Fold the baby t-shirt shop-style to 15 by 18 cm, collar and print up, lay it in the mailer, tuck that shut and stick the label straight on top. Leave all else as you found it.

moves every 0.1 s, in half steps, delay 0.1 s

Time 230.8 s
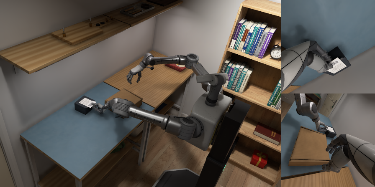C537 R517799683495600497409494458049t513518634i525583635m506584635r489584631e629744693 L440826629412500547500400500000t517458634i525445636m507445635r489449631e501750538

L501498496
L501498496498500499500
R501498496 L499494496495500490500
L499490496489500480500
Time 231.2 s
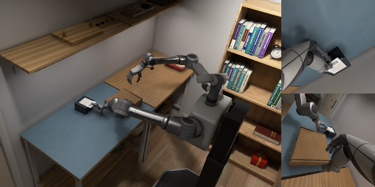C537 R517799683495600498409494458049t513518634i525583635m506584635r489584631e629744693 L440826629412502547499400502000t517458634i525445636m507445635r489449631e501750538

L499486498487500475500
L496484499487500475500e512466522
Re490496497 L494482498487498475500e511476518
L494484500487498475500
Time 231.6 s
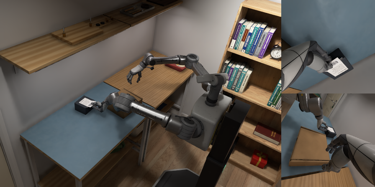C537 R517799683495600497409494458049t513518634i525583635m506584635r489584631e629744693 L440825629414521547482402511000t517458634i525446635m507445635r489449631e503741541

L492482500488500478500
L489480501488500478500
L487476500489498480500
L489478501491498483500
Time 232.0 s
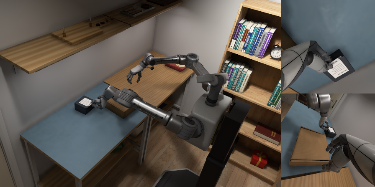C537 R517799683495600497409494458049t513518634i525583635m506584635r489584631e629743693 L439822629419539544466408519000t517459634i525446635m507445635r489449631e506736545

L491476502492500485500
L491474502493500488500
L491474502495500490500t501490497i499504499m500502499e510514524
L493478502e510508524
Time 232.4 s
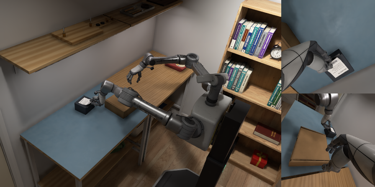C537 R517799682495600498409494458049t513518634i525583635m506584635r489584631e629743693 L437817630424550541456413524000t517458634i525446635m507445635r489449631e507736548

L498484501499500498500
hold
hold
hold
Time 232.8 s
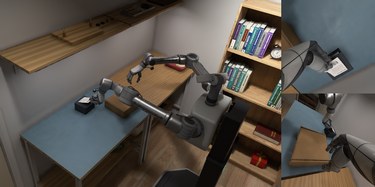C537 R517799683495600497409494458049t513518634i525583635m506584635r489584631e629743693 L436815631425552541455415525000t517458634i525445636m507445635r489449631e508736550

L504488495503498505500
L506476493506498508500
L507468492507500511500
L511472491505500510500
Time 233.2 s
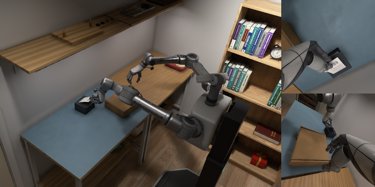C537 R517799683495600497409494458049t513518634i525583635m506584635r489584631e629743693 L437812630423548541458412523000t517458634i525445636m507445635r489449631e508733549

L511476491505500510500
L515480492506500508500
L521480494506502508500
L529482494504502507500
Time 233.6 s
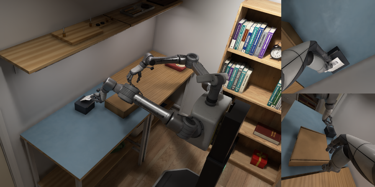C537 R517799683495600497409494458049t513518634i525583635m506584635r489584631e629743693 L440807629419540543465408519000t517458634i525445636m507445635r489449631e507725544

L538482497504502507500e507474496
L546484499505504506500e509472498
L553484503505504506500e507478498
L559486505505502506500
